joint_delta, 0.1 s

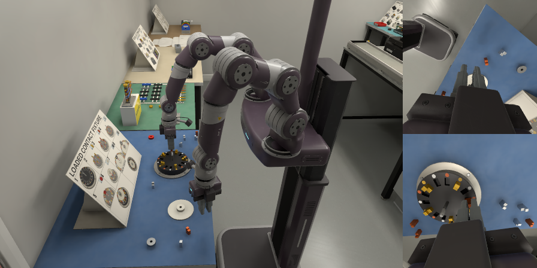R joints -9 40 33 84 0 23 5, 458 -124 76, 0 0 -100, 9 -100 0, 7. L joints 22 21 36 114 0 9 87, 327 299 122, 0 0 -100, 94 34 0, 14. Torso joints 838. Base. Camera 374 963 877, -4 -83 -56, -100 5 0

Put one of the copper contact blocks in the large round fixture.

R500506501496500496500493 B500500500
